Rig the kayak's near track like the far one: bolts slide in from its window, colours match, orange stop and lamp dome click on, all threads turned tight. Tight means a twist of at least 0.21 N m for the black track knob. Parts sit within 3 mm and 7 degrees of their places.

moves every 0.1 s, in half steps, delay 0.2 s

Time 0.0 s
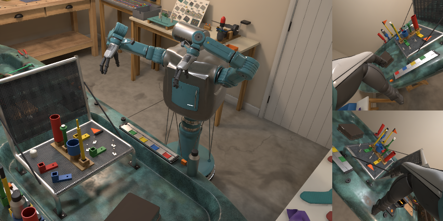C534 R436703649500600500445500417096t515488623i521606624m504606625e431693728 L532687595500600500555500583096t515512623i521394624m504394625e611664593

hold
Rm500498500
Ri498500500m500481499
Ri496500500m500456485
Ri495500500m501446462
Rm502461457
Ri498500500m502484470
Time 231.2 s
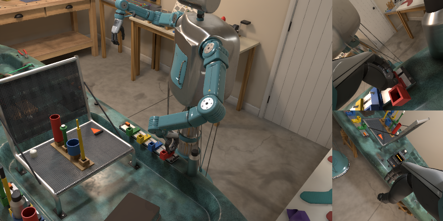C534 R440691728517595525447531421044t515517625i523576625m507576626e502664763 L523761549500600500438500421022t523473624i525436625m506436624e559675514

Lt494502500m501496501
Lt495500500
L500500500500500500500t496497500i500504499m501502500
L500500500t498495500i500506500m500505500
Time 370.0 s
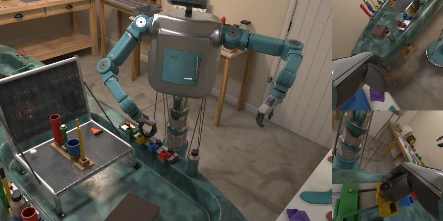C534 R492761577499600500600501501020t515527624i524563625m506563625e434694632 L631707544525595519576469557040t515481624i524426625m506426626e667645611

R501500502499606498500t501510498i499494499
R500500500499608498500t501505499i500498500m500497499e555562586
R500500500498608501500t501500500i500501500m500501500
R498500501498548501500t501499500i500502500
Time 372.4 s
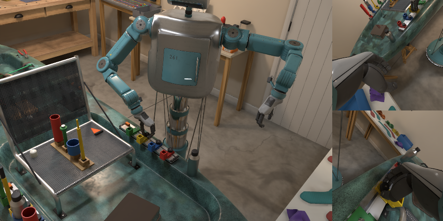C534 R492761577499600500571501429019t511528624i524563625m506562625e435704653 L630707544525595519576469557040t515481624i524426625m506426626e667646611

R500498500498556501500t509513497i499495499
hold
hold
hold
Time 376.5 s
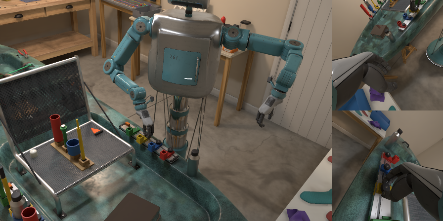C534 R493761578500600500546500411019t507529624i525561625m507565626e437706656 L631707544525595519576469557040t515481624i524426625m506426626e667645611

R498500501500424500500t500498500i500502500m500503500
R498500501500422500500t501496500i500505500m500504500e476462438
R500500500502420499500t505497500i499506500
R500500500502424499500t506498501i499505501
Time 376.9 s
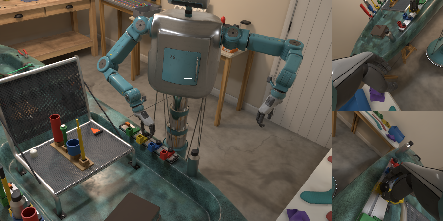C534 R492761577500600499575500434024t507527624i525564625m507567626e431699648 L630707544525595519576469557040t515481624i524426625m506426626e667645611

R500498500499452498500t506500501m499500500
Ri499500500
hold
Rt501504500i500497500m500496500
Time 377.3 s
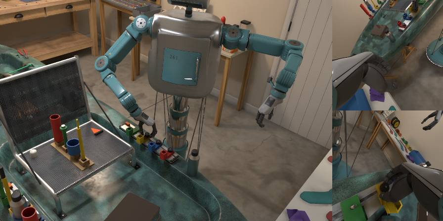C534 R492761577500600500598500478031t513524624i524570625m507570626e430695637 L631707544525595519576469557040t515481624i524426625m506426626e667646611

Rt501507499i500496500m500494499
Ri500496500m500494499
Rt501500500i500495500m500494500
R502500499i500496500m500499500
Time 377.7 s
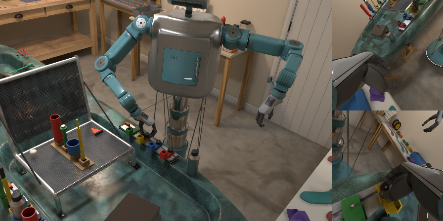C534 R492761577500600499598500479025t515527625i524567625m506566626e430694637 L631707544525595519576469557040t515481624i524426625m506426626e667646611

Rt500501500i500501500m500499499
Rt501516496i499495498m500493497
Rt503529490i498489496m499487495
R500500500500504500500t503528490i498488496m499487495
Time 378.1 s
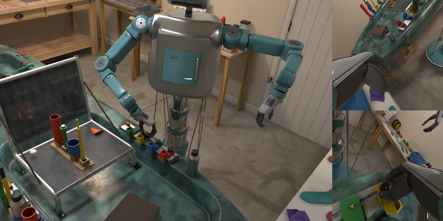C534 R492761577500600499598500479023t515526625i524564625m507564625e431695637 L631707544525595519576469557040t515481624i524426625m506426626e667646611

R500500500500522500500t503527490i498488496
R502500499500544500500t503528489i498487496m499486494
R500500500500552500500t505532487i498485495m499484493
R499500498500550500500t508535484i498485494m499482491
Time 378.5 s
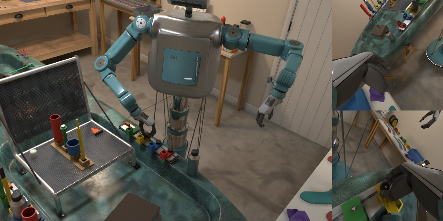C534 R492761578500600500593500463019t512529624i524562625m506563625e429695640 L631707544525595519576469557040t515481624i524426625m506426626e667646611

R499500496500548500500t511537483i497485494m500481491
R499500496500548500500
R497500497500544500500t515536483m499480490
R497500497500538500500
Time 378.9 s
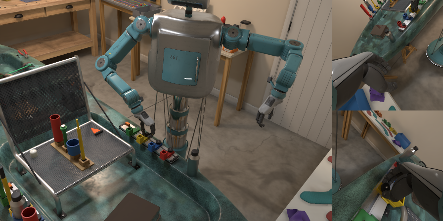C534 R492761578500600500577500437017t507530623i524560624m507564626e430697646 L631707544525595519576469557040t515481624i524426625m506426626e667646611

R498500499501524502500t518536484m497479490
R500498500
Rt519535484i497483494
R500498500500502500500
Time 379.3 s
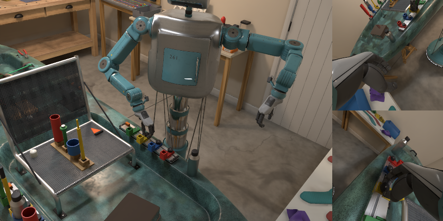C534 R492761577500600500562500422017t506531623i524562625m509563625e432701651 L631707544525595519576469557040t515481624i524426625m506426626e667646611

Rt519536483i496483493
hold
Rt516528489i497487495m496484493
R501500502500498500500t506510498i500495499m498495498
R501500502500488500500t500499500i501500500m501500500
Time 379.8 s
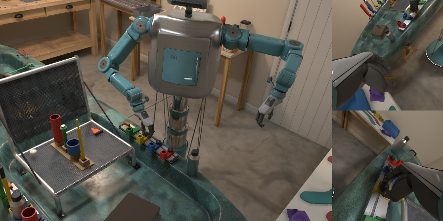C534 R492761577500600500562500421017t507530623i524562625m510563625e432702651 L631707544525595519576469557040t515481624i524426625m506426626e667646611

R502500501501460502500t500499500i500501500m501501500
R501500502501430502500t501499500i500502500m501502500
R501500502500414500500t501499500i500502500e488464435
R498498501500418500500t502495500i500505500m501505500
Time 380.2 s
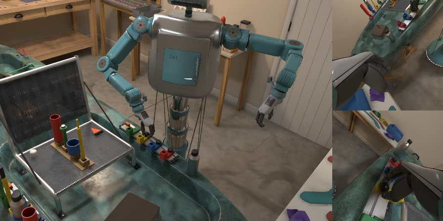C534 R492761577500600500577500436022t507527624i525563625m509565626e429697645 L631707544525595519576469557040t515481624i524426625m506426626e667646611

R500498500500448500500t505495500i499506500m499505499
R502498499499480498500t506497500i499504500m498504499
Rt505500501m497500500
Rt503503501i499497500m498497501
